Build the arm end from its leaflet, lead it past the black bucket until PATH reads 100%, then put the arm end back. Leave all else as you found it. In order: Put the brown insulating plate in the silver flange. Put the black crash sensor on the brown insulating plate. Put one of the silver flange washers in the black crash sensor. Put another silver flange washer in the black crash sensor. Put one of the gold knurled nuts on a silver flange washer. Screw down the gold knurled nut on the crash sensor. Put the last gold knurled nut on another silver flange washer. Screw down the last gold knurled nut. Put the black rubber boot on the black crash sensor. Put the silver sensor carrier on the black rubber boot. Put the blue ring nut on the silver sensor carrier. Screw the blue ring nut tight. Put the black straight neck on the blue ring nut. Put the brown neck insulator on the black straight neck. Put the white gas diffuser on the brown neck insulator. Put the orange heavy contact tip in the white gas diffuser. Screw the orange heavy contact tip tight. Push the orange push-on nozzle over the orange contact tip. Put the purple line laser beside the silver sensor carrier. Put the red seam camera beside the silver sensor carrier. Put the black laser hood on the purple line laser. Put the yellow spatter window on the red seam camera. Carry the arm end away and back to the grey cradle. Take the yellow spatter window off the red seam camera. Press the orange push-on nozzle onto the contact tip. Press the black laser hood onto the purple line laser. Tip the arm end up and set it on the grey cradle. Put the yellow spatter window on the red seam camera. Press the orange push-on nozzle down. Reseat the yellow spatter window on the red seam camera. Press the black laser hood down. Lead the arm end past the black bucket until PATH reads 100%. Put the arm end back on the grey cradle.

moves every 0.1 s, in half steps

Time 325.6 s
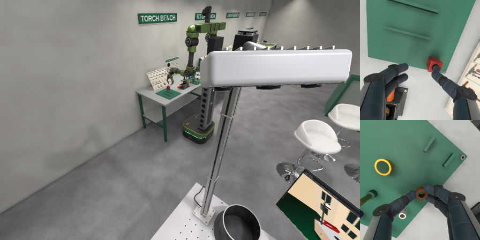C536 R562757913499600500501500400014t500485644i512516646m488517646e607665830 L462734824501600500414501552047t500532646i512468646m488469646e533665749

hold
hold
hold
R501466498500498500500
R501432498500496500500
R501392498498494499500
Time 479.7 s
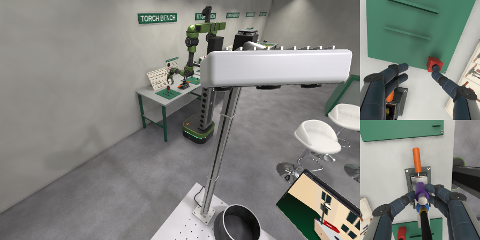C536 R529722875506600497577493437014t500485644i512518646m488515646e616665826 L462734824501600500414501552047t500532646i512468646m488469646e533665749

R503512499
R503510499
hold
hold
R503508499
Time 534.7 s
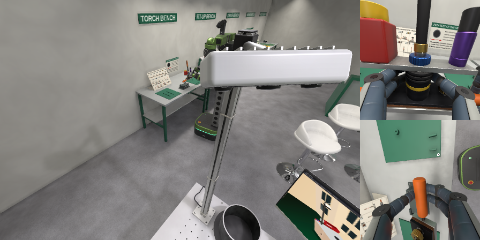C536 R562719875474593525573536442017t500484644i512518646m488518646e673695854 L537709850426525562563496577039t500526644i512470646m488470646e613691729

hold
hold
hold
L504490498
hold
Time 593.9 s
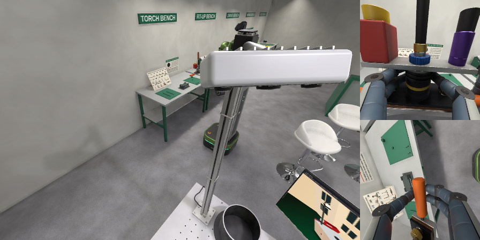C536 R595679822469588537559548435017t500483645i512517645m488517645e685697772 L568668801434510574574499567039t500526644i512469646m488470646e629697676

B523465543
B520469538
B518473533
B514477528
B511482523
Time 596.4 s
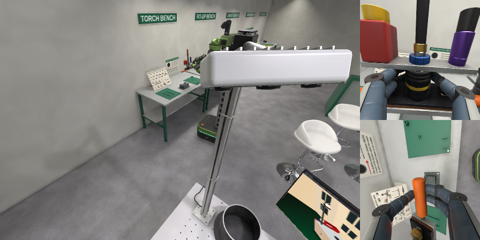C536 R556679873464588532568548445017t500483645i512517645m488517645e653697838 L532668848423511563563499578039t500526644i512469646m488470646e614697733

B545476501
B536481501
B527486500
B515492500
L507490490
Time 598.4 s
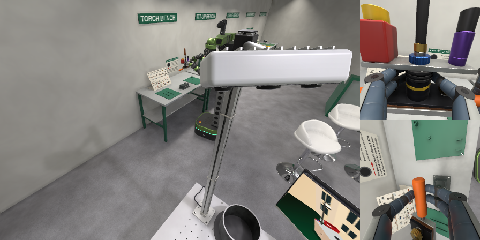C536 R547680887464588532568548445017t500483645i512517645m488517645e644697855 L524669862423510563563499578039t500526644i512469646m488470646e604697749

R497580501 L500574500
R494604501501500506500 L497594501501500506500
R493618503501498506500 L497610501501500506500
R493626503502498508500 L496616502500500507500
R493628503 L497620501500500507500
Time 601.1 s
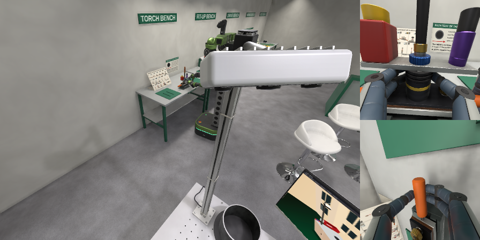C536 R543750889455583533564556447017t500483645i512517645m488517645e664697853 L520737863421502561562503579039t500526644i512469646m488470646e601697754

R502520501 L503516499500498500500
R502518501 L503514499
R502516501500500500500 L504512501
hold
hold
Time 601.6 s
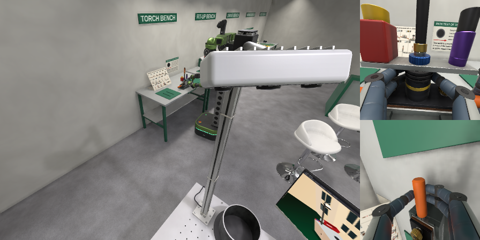C536 R542753889454583532564556447017t500483645i512517645m488517645e663697853 L520740863420501561561503579039t500526644i512469646m488470646e600697755

hold
hold
L507500500t500477491i500521494m500521494
Lt500492498i500507499m500507499
R506500502 Lt500501500i500499500m500499500
Lt500502500i500498500m500498500
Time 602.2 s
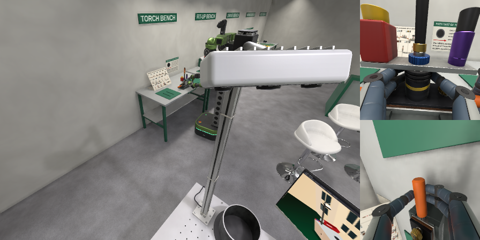C536 R542753889454583532564556447017t500483645i512517645m488517645e663697853 L520740863421501561561503579042t500527644i512467647m488468647e600697755

Lt500504500i500498500m500498500
Lt500504500i500497500m500497500
Lt500507501i500497500m500497500
Lt500506501i500497500
Lt500505501m500499500
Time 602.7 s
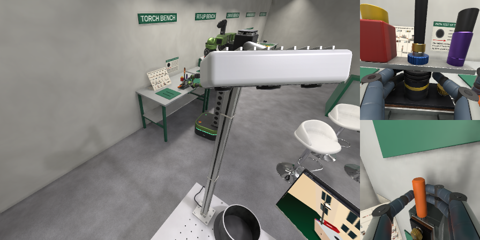C536 R542753889454583532564556447017t500483645i512517645m488517645e663697853 L521740863421501561561503579053t500534645i512463647m488464647e600697755

Lm500501500
Lm500501500
Li500498499
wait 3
Lt500501500i500499500
L505498496
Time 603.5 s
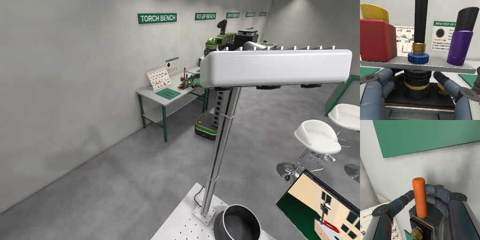C536 R542753889454583532564556447017t500483645i512517645m488517645e663697853 L521740863421501561561503579056t500536645i512462646m488464647e600697755

L519498486
L539498471
L567496452i500500501
L586486436i500501501
Rt500530484 L580452441502502501500i500503501
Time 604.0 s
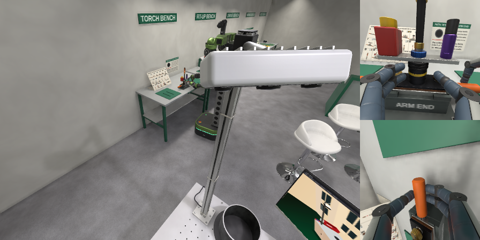C536 R542753889454583532564556447017t500483645i512517645m488517645e663697853 L530740856421502561561503579056t500537645i512462647m488464647e605696748

L558412455i500503500
L532380476504504501500
L515368489506504499500
L506382495
L504406498504502501500
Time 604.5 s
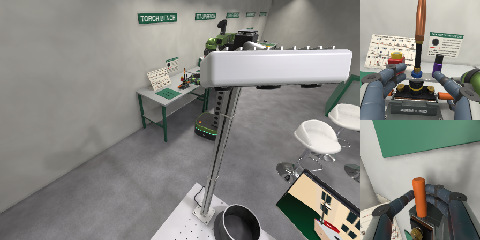C536 R542753889454583532564556447017t500483645i512517645m488517645e663697853 L536719852422501563563501578055t500537645i512464647m488464647e613693735

L501434498
L503456499
L503474499
L503484499
hold
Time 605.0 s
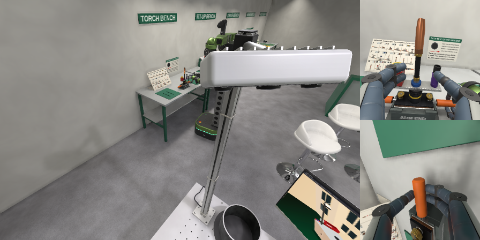C536 R542753889454583532564556447017t500483645i512517645m488517645e663697853 L536712852422500563563500578055t500537645i512464647m488464647e614692733

L502494501
hold
hold
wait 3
L513500495492504512500t500495501i500505500m500505500
L524504487483508525500
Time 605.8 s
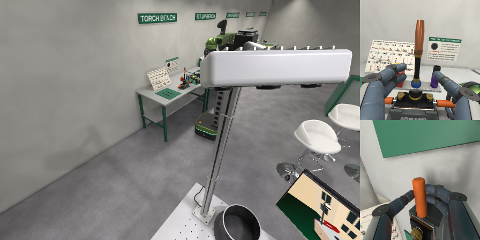C536 R542753889454583532564556447017t500483645i512517645m488517645e663697853 L536711851423499564564503577051t500535646i512466647m488466647e614692733

L538516477469514542500t500495500i500505500m500505500
L544528472455518554500t500496499
L540546467442520559500t500489497i500509498m500509498
L528560466433520561500t500497499i500503499m500503499
L505576465427518559500t500501501i500501500m500501500
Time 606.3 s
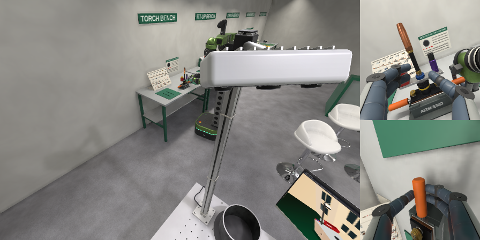C536 R542753889454583532564556447017t500483645i512517645m488517645e663697853 L543718846432495573563548561035t500526644i512474646m488474646e620689729

L479586464422514556500i500497501m500497501
L451596461419510551500
L426598459416506544500
L404594456417502540500
L389586450417496535500
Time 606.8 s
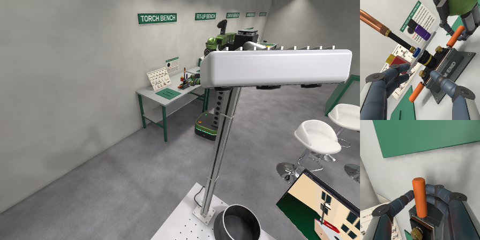C536 R542753889454583532564556447017t500483645i512517645m488517645e663697853 L532736839436513576543588521041t500530646i512471647m488471647e622691736

L380576446422492531500
L378564444426490526500
L397546453439490521500
L421530462454490517500
L449518475470492511500
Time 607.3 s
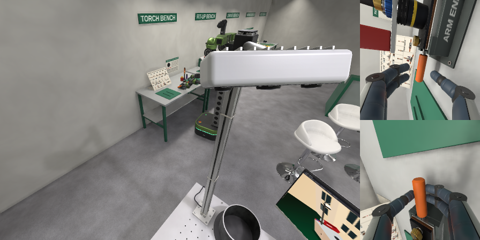C536 R542753889454583532564556447017t500483645i512517645m488517645e663697853 L512748830429532563528595484041t500530646i512471647m488471647e614695746

L470510484481494506500
L482504490
L492502494494498501500
hold
hold
L502498501499500502500
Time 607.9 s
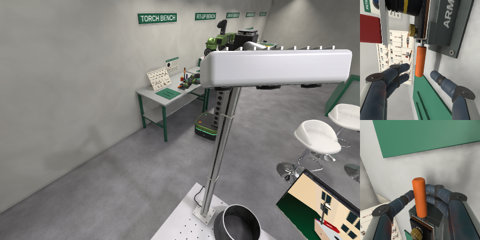C536 R542753889454583532564556447017t500483645i512517645m488517645e663697853 L508749828427534560527594479041t500530646i512471647m488471647e612695748

hold
hold
hold
hold
R504500501 L488504511
L475512522
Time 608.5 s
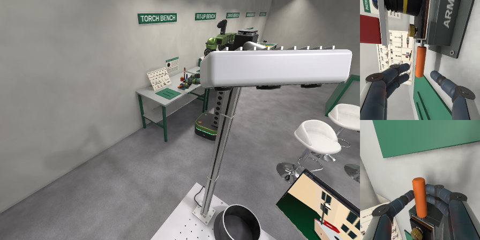C536 R542753889454583532564556447017t500483645i512517645m488517645e663697853 L507749829427534560526594478041t500530646i512471647m488471647e612695748

R503498499 L463516533
L458520536
L460518533
R503498499 L466514528
L480508518
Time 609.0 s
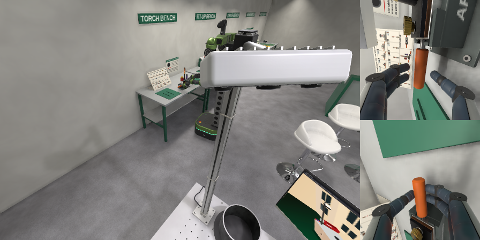C536 R542753889455583532564556447017t500483645i512517645m488517645e663697853 L500753835427534560526594479041t500530646i512471647m488471647e604697754

hold
L498502503
hold
hold
Lt500495500i500504500m500504500
Li500505500m500505500
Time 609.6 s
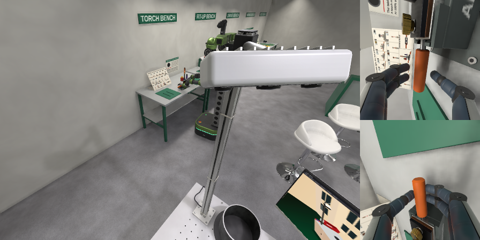C536 R542753889455583533564556447017t500483645i512517645m488517645e663697853 L499753836427534560526594478040t500529646i512472647m488472647e602697756

Lt500494500i500505500m500505500
Lt500494500i500505500m500505500
Lt500494500i500505500m500505500
Lt500494500i500505500m500505500
Lt500494500i500505500m500505500
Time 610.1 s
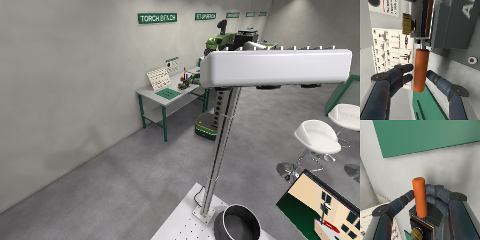C536 R542753889455583533564556447017t500483645i512517645m488517645e663697853 L499753836427534560526594478023t500520646i512479647m488479647e602697756

Lt500499500i500505500m500505500
Li500505500m500505500
Lt500497499i500501500m500501500
Lt500484494i500508497m500508497
Lt500472486i500517492m500517492
Lt500466480i500525488m500525488
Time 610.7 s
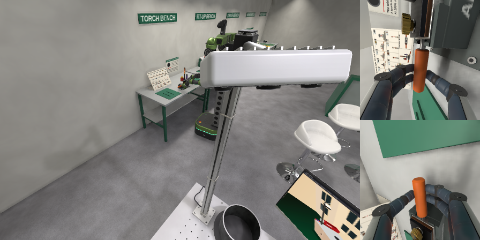C536 R542753889455583533564556447017t500483645i512517645m488517645e663697853 L499754836427534560526594478017t500517645i512483646m488483646e602697756

L503496499500500500500t500468481
Lt500469482
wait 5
R503488499 L503486499
R503478499 L503476499
R503468499 L503466499
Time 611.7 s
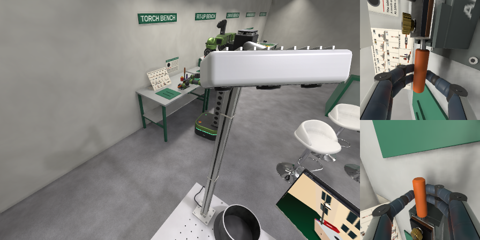C536 R542752889455583532564555447017t500483645i512517645m488517646e663697853 L499753836427534559526594478015t500517645i512484646m488484646e602697756

R503458499 L504458498
R504458498 L504460498
R504462498 L504460498
R501472498 L504470498
R501480498
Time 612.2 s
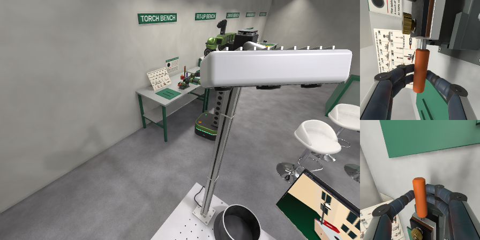C536 R542746889455583532564556447017t500483645i512517645m488517646e664697853 L499746836427534559526594478015t500517645i512484646m488484646e603697755

hold
hold
hold
hold
hold
R503472499 L501472498
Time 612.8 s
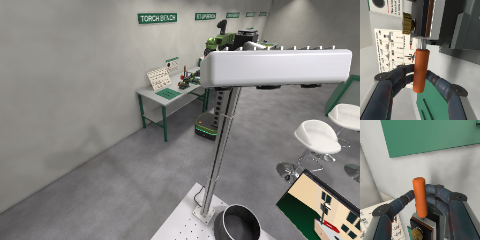C536 R542746889455583532564556447017t500483645i512517645m488517646e664697853 L499746836427534559526594478015t500517645i512484646m488484646e603697755

R504448498 L503450499
R513424495 L511424495501500498500
R525412488 L522414489
R541412480 L540412481
R555414473503500499500 L553418473
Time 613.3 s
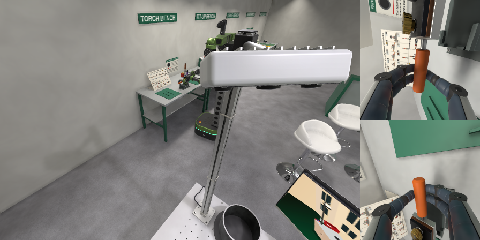C536 R544734888455583532564556447017t500483645i512517645m488517646e668696853 L501735835428535560527594478015t500517645i512484646m488484646e606697753

R563420468 L563422468
R567424466 L564428467
R560432469 L560434469
R553442473 L551444472
R537460482 L535462481
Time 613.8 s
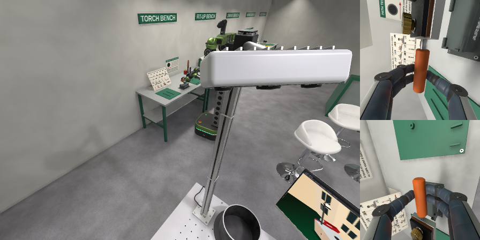C536 R555721882455583533564556448017t500483645i512517645m488517646e678694854 L512722829428535560527594478015t500517645i512484646m488484646e614695745

L520476489
hold
L504494498
R504494498
hold
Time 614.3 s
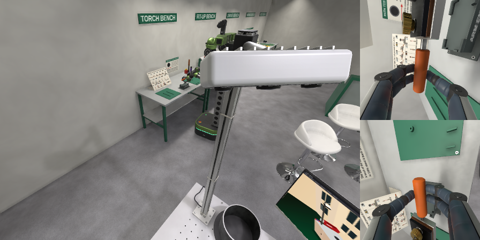C536 R558719881455583533565556448017t500483645i512517645m488517646e680694854 L514720828428535560527594478015t500517645i512484646m488484646e616694743

hold
B500501501
B500504503
B501508507
B501513510
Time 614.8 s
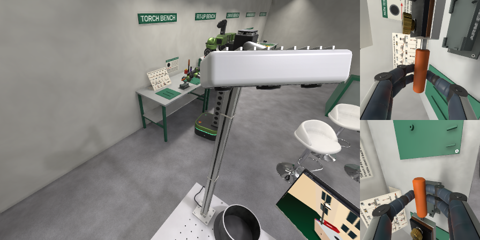C536 R557719879455583533565556448017t500483645i512517645m488517646e679694854 L513720826427535559527594479015t500517645i512484646m488484646e615694742

B501519514
B501524518
B501528522
B501532525
B501536528
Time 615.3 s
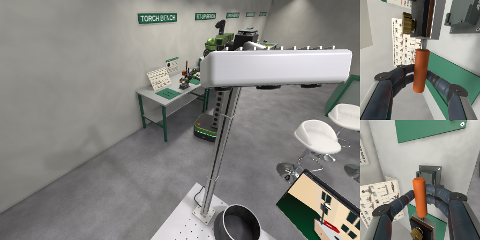C536 R544719863453583530568556453017t500483645i512517645m488517646e668694845 L505720807423535554529594481015t500517645i512484646m488484646e612694730

B502540532
B502544535
B502548538
B501552541
B501556544
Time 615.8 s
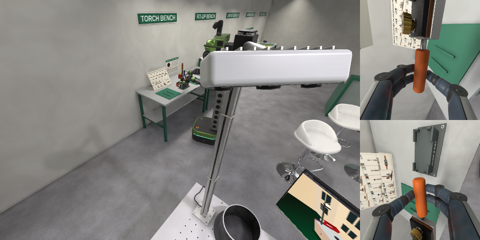C536 R524719830449583523574556462017t500483645i512517645m488517646e650694829 L492720770417535544531594484015t500517645i512484646m488484646e609694707

B502559546
B502561548
B501564551
B501567553
Lt500469483 B501570555
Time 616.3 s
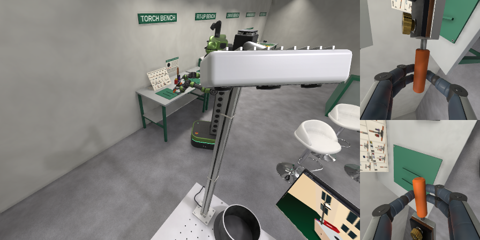C536 R504719782446583514579556475017t500483645i512517645m488517646e628694802 L483720717411535529533594490015t500517645i512484646m488484646e609694675

B501572556
B501573558
B501574559
B501576560
B501577560
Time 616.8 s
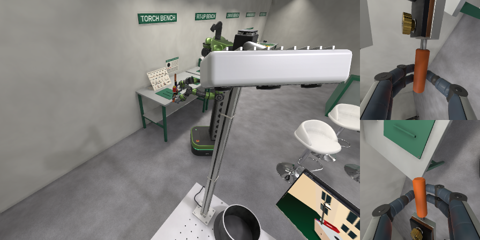C536 R492719721444583503583556492017t500483645i512517645m488517646e609694766 L485720653407535510535594497015t500517645i512484646m488484646e617694638

L506494499502500501500 B501577561
B501578561
B501578561
B501578561
B501577561
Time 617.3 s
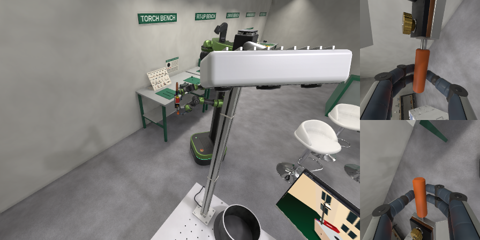C536 R493719655445583491582556510017t500483645i512517645m488517646e597694725 L501720587407534490534594505015t500517645i512484646m488484646e633694601

B501576560
B501574559
B501573558
B501572557
B501570555
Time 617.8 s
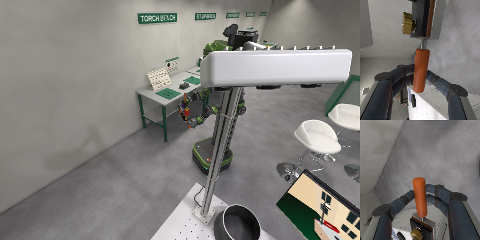C536 R507719594448583479578556527017t500483645i512517645m488517646e594694684 L529720529411534470532594512015t500517645i512484646m488484646e655694570

B501568553
B501565551
B502562549
B502559546
B502556544
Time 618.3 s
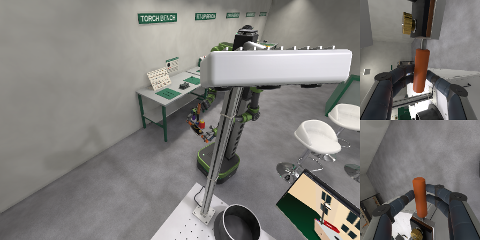C536 R529719544452583470572556541017t500483645i512517645m488517646e599694648 L563720484418534455529594518015t500517645i512484646m488484646e679694548

B501552541
B501549539
B501545535
B502541532
B502536529
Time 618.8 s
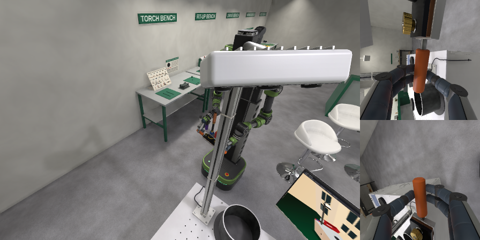C536 R552719510457583464566556550017t500483645i512517645m488517646e607694623 L593720455424534444527594521015t500517645i512484646m488484646e699694534

B502533526
B501528522
B501524519
B501519515
B501514511
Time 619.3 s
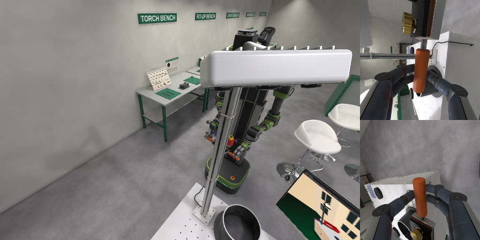C536 R566719493460583461562556555017t500483645i512517645m488517646e612694609 L611720441429534439525594523015t500517645i512484646m488484646e711694527

B500509507
hold
hold
hold
hold
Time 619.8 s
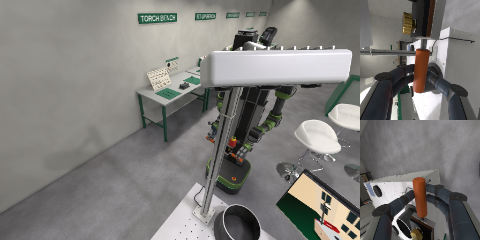C536 R569719490460583461561556556017t500483645i512517645m488517646e614694607 L614720439430534438525594524015t500517645i512484646m488484646e713694526

hold
hold
R507524505 L508520506
R509550511 L509546511
R513582516 L515578517
